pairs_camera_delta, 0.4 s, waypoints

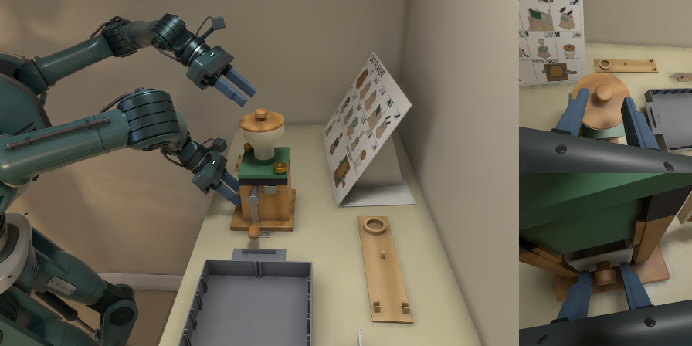R -51 57 1012, 70 64 30, -12 53 -84, 36. L -30 -168 879, 78 63 6, -36 52 -78, 42. Base. Camera 618, -8 -85 -52

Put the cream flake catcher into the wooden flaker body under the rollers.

R: position x=-24 y=-23 z=-10 rotation rx=+0.0 ry=+0.1 rz=-0.1 | L: position x=+0 y=+0 z=+0 | base forward=+0 left=+0 turn_left=+0.0
